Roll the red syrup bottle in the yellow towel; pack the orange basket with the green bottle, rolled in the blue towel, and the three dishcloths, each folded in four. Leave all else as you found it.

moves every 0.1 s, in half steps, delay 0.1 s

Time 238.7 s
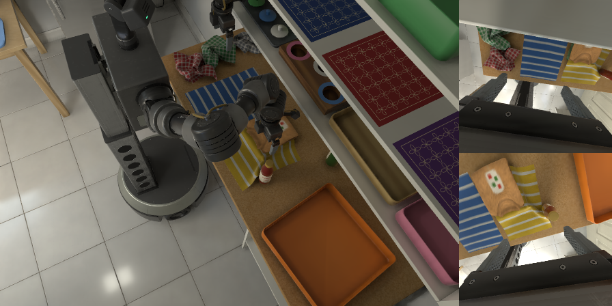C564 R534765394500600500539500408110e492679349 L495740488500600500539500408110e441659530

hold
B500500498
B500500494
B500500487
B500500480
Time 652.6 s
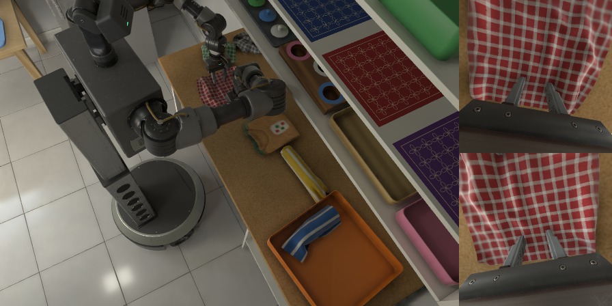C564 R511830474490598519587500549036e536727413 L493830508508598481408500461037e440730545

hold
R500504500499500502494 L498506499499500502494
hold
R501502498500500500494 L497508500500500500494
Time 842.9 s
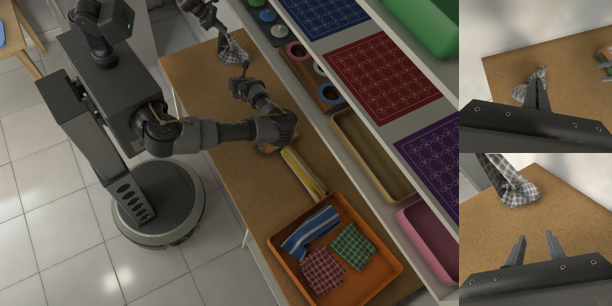C564 R518806491507568573600492497040e543736388 L498790549572569492486503401002e389729569

R490490467507490500500 L475460456502514504500
R488490469506490502500 L475462456502514507500e503464502
R488490469506488502500 L478460456503514510500
R491490468507488500500 L478460453504514511500
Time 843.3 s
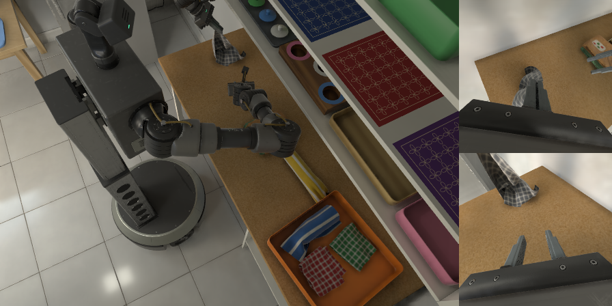C564 R515804484500565576600493506040e545737377 L493781539568572486475504403002e388721570

R492490467507488500500e502498457 L480460453504514511500
R490490467506488502500e502496457 L482462451504514511500
R490488470506488502500e501496458 L482460451504514511500
R489490472506488502500e500498460 L483460452504514511500
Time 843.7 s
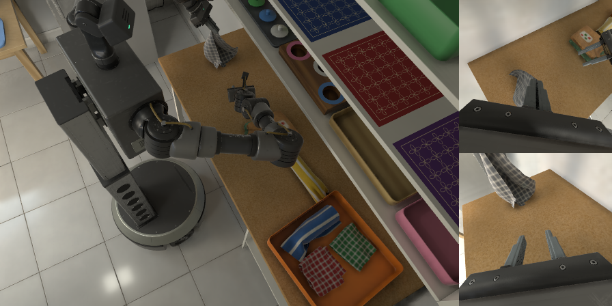C564 R514802478495562579599493513040e545736370 L489774531562576482467505406002e391716570

R490490470506488502500e499498462 L485460451503514512500
R490490470508488503500e498498463 L487462450503514512500
R490490470506488505500e498496463 L489462452504514511500
R489490472505488504500e496500465 L492462451506512512500
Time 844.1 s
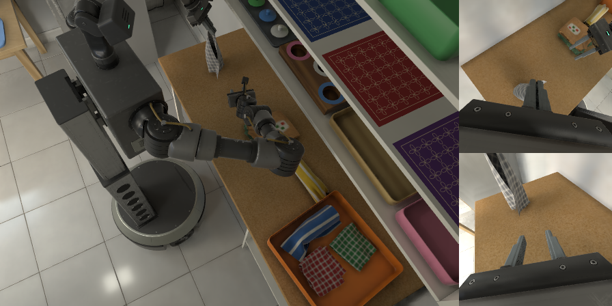C564 R512800472486557581597494521040e545736361 L486765520553582479457505410002e399706568

R489490472505488504500e497496468 L493462452506512512500
R489492472505488504500e497496468 L495462451506512512500
R490492473505488504500 L496462452508512513500
R490492473505488504500 L497462450506512515500
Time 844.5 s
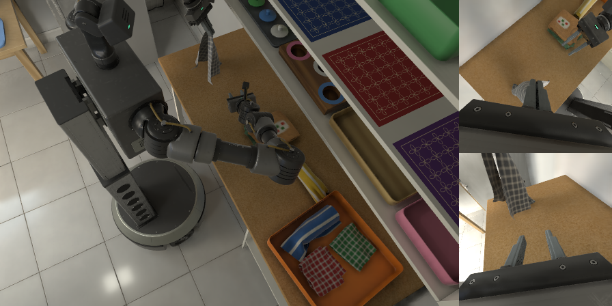C564 R509798466478554581596495529040e544735354 L484757510545587478449505414002e408696563

R490492473505488504500 L499462452506512515500
R491492476505490504500 L500464453506512512500
R491494478503490502500 L500470460506510509500
R493496482502492504500 L500478467504508508500
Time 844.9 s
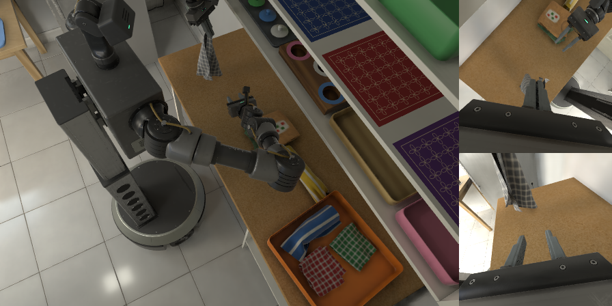C564 R508796461471551581593496536040e543735349 L484750501535591479442504419002e417687557

R494496488502494501500 L500482477502506507500
hold
L501496496
L500500500
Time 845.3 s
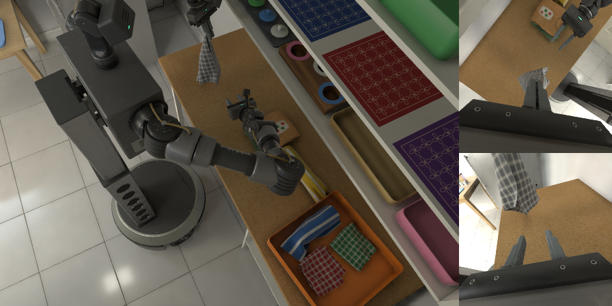C564 R507796459468550580592497539040e543734347 L484747497531593480439503421002e420684554

hold
R500500500
hold
hold
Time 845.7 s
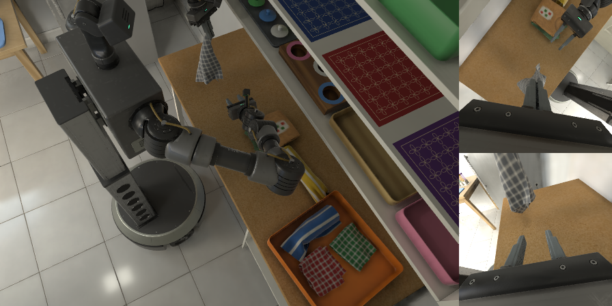C564 R507796459468550580592497539040e543734347 L484747497531593480439503421002e420684554

hold
hold
hold
hold
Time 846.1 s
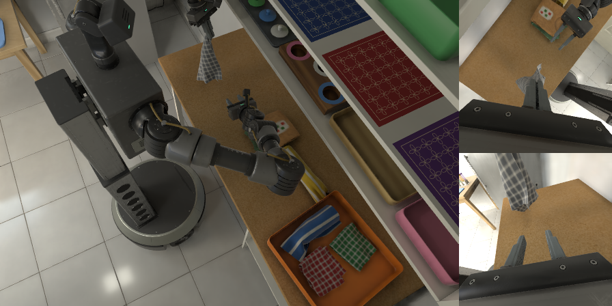C564 R507796459468550580592497539040e543734347 L484747497531593480439503421002e420684554

hold
hold
hold
hold
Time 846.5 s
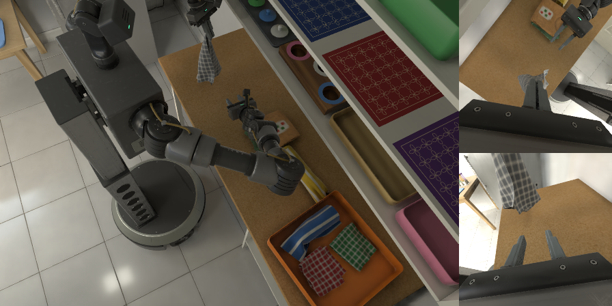C564 R507796459468550580592497539040e543734347 L484747497531593480439503421002e420684554

hold
hold
hold
hold
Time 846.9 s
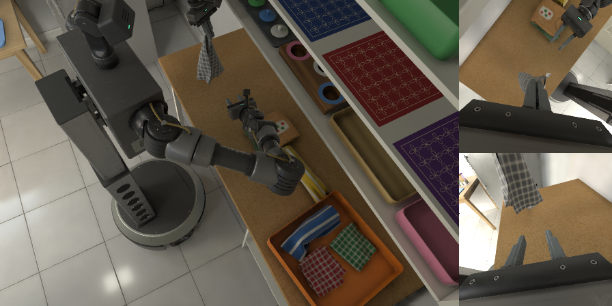C564 R507796459468550580592497539040e543734347 L484747497531593480439503421002e420684554

hold
hold
hold
hold
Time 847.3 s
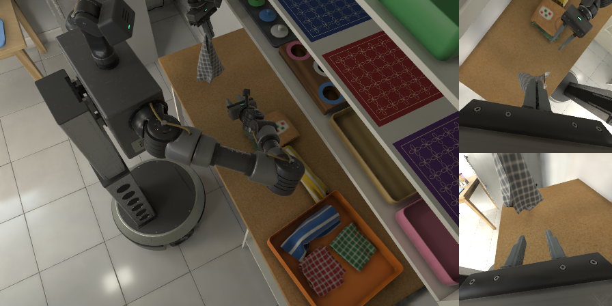C564 R507796459468550580592497539040e543734347 L484747497531593480439503421002e420684554

hold
hold
hold
hold
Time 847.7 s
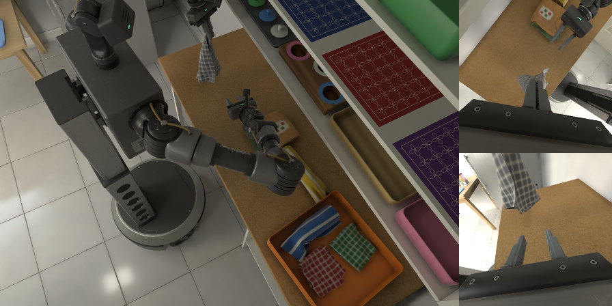C564 R507796459468550580592497539040e543734347 L484747497531593480439503421002e420684554

hold
hold
hold
hold
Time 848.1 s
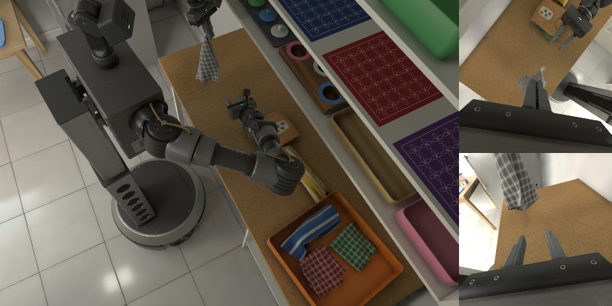C564 R507796459468550580592497539040e543734347 L484747497531593480439503421002e420684554

hold
hold
hold
hold
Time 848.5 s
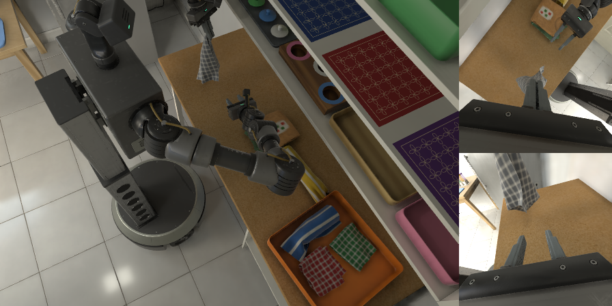C564 R507796459468550580592497539040e543734347 L484747497531593480439503421002e420684554

hold
hold
hold
hold
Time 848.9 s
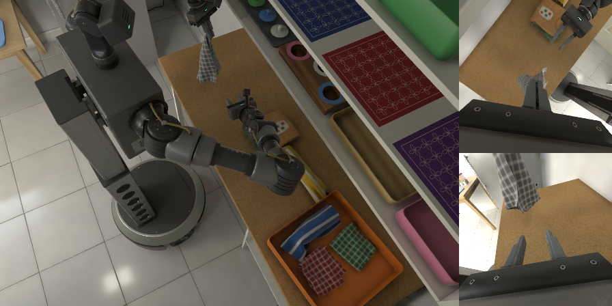C564 R507796459468550580592497539040e543734347 L484747497531593480439503421002e420684554

hold
hold
hold
hold
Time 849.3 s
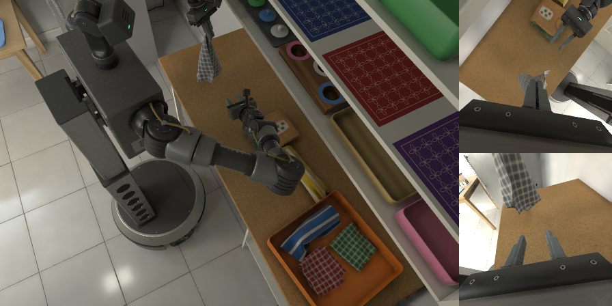C564 R507796459468550580592497539040e543734347 L484747497531593480439503421002e420684554

hold
hold
hold
hold
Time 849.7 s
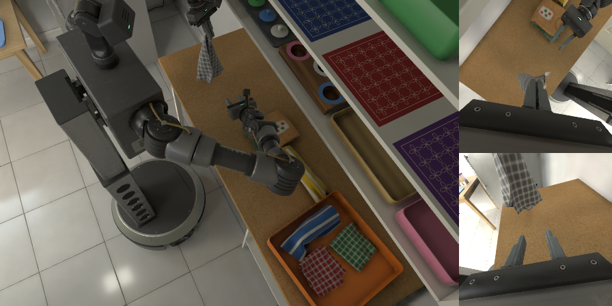C564 R507796459468550580592497539040e543734347 L484747497531593480439503421002e420684554

hold
hold
hold
hold
